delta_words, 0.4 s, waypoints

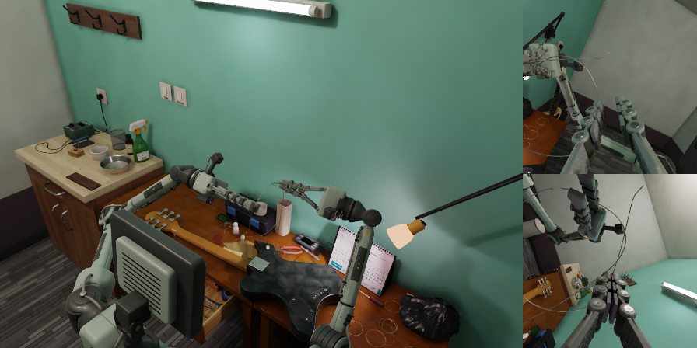R 86 561 869, -91 -13 40, 30 -87 39, 0. L -14 557 767, 80 0 -60, -46 -64 -61, 20. Camera 1788, 2 52 86, 100 -3 0

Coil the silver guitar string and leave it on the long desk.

R left 1 L left 24 up 1 away 26 tipnear 4 ccw 2 tipleft 2 open 6
